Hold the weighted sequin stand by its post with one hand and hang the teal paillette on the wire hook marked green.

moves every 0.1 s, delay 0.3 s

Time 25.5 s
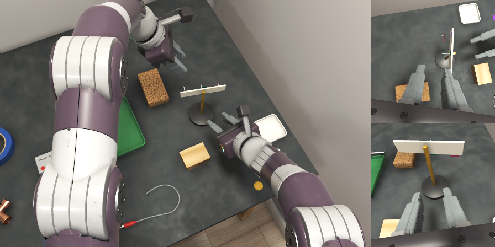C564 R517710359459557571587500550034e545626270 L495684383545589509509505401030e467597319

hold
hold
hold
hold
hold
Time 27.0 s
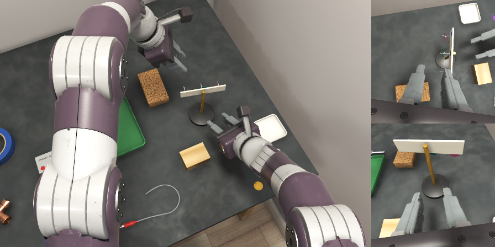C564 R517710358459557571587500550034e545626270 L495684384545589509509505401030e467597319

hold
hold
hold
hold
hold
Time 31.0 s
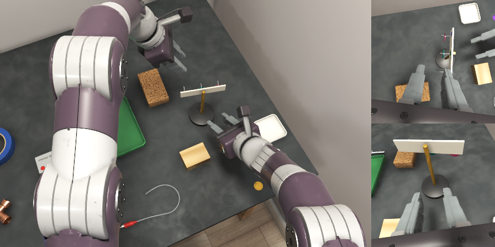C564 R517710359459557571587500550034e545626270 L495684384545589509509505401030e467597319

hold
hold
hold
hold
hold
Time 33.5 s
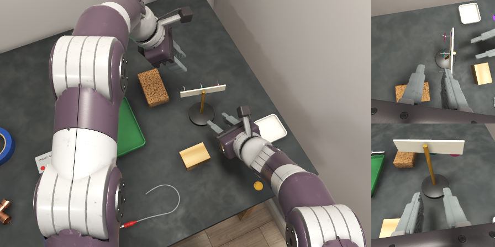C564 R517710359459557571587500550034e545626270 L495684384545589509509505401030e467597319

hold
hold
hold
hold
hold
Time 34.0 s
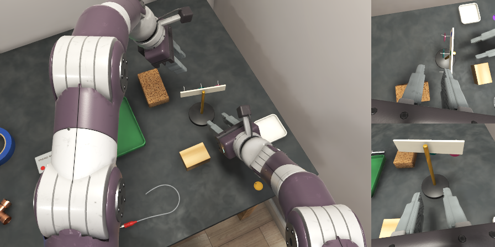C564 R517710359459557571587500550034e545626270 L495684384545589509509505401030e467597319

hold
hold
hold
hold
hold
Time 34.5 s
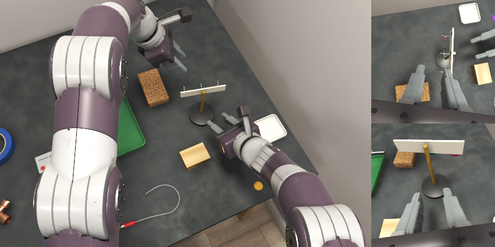C564 R517710359459557571587500550034e545626270 L495684384545589509509505401030e467597319

hold
hold
hold
hold
hold
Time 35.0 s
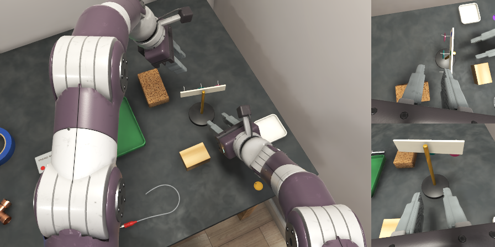C564 R517710359459557571587500550034e545626270 L495684384545589509509505401030e467597319

hold
hold
hold
hold
hold
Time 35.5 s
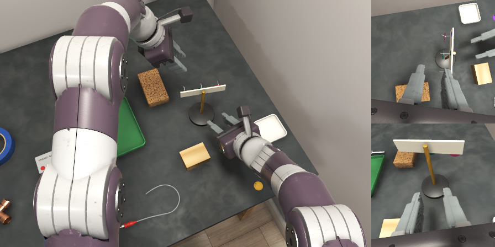C564 R517710359459557571587500550034e545626270 L495684384545589509509505401030e467597319

hold
hold
hold
hold
hold
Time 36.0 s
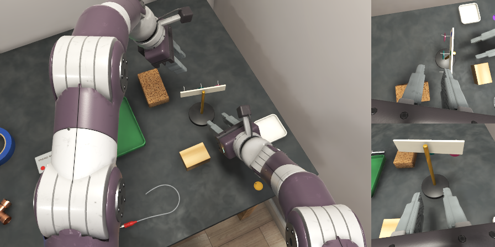C564 R517710359459557571587500550034e545626270 L495684384545589509509505401030e467597319

hold
hold
hold
hold
hold
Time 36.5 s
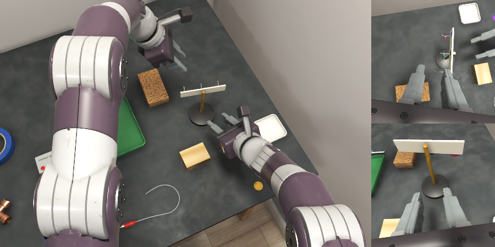C564 R517710359459557571587500550034e545626270 L495684384545589509509505401030e467597319

hold
hold
hold
hold
hold
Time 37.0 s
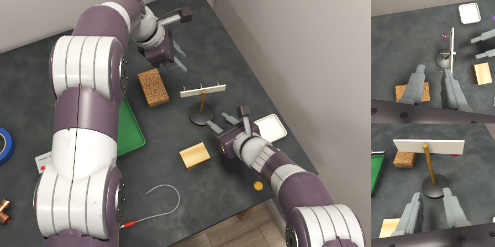C564 R517710358459557571587500550034e545626270 L495684384545589509509505401030e467597319

hold
hold
hold
hold
hold
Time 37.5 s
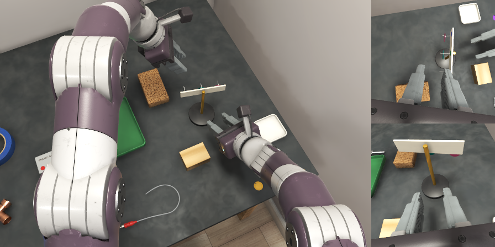C564 R517710358459557571587500550034e545626270 L495684384545589509509505401030e467597319

hold
hold
hold
hold
hold
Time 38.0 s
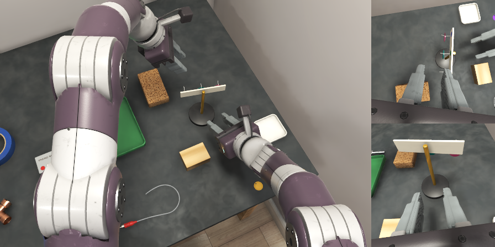C564 R517710359459557571587500550034e545626270 L495684384545589509509505401030e467597319

hold
hold
hold
hold
hold
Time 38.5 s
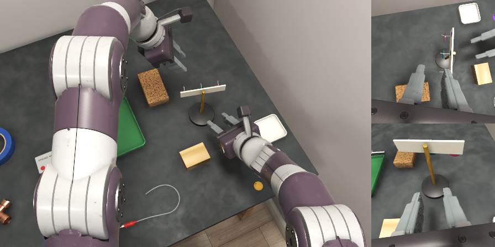C564 R517710359459557571587500550034e545626270 L495684384545589509509505401030e467597319

hold
hold
hold
hold
hold
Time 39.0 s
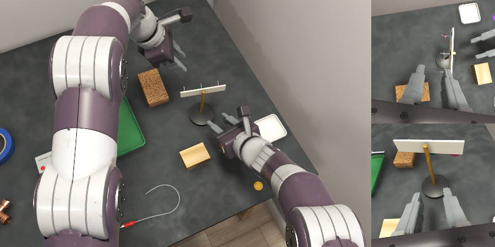C564 R517710359459557571587500550034e545626270 L495684384545589509509505401030e467597319

hold
hold
hold
hold
hold
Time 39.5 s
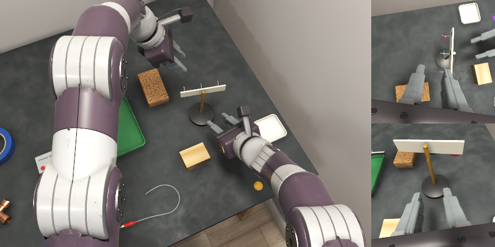C564 R517710359459557571587500550034e545626270 L495684384545589509509505401030e467597319

hold
hold
hold
hold
hold
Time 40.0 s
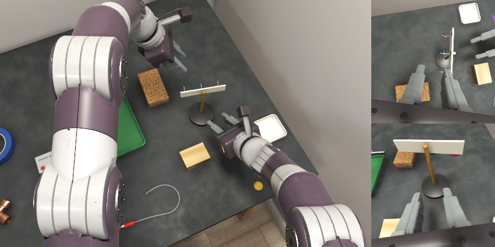C564 R517710359459557571587500550034e545626270 L495684384545589509509505401030e467597319

hold
hold
hold
hold
hold
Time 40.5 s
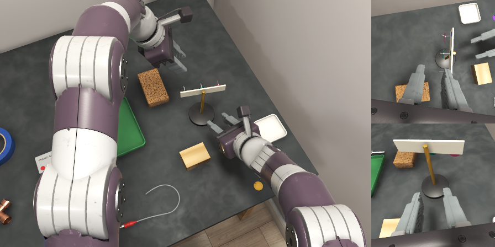C564 R517710358459557571587500550034e545626270 L495684384545589509509505401030e467597319

hold
hold
hold
hold
hold
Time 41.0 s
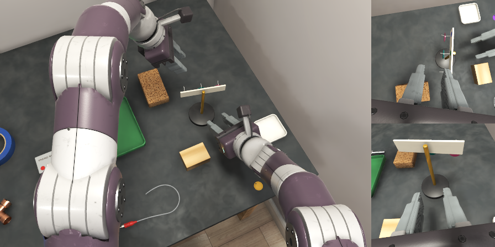C564 R517710358459557571587500550034e545626270 L495684384545589509509505401030e467597319

hold
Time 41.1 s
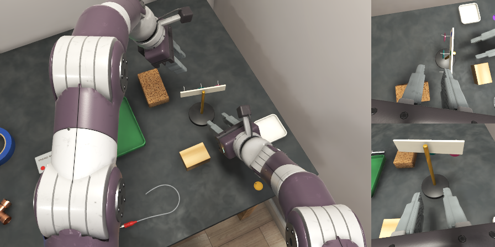C564 R517710359459557571587500550034e545626270 L495684384545589509509505401030e467597319

hold
hold
hold
hold
hold
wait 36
done
